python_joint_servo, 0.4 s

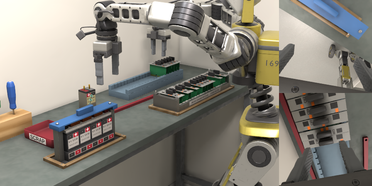R joints 105 57 -107 72 -81 88 -58, 508 -414 151, 0 0 -100, -95 32 0, 50. L joints -26 124 30 94 120 -88 20, 419 381 265, 0 0 -100, 0 -100 0, 110. Torso joints 422. Base. Camera -183 1695 687, 33 -89 -32, -94 -35 -1
right.servo_j([1.831, 0.997, -1.872, 1.255, -1.412, 1.539, -1.011])
right.gripper.move(0.050)
left.servo_j([-0.450, 2.166, 0.522, 1.645, 2.098, -1.528, 0.348])
left.gripper.move(0.110)
torso.move(0.422)
base.move(0.000, 0.000, 0.000)

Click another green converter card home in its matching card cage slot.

right.servo_j([1.788, 0.996, -1.877, 1.267, -1.423, 1.490, -0.998])
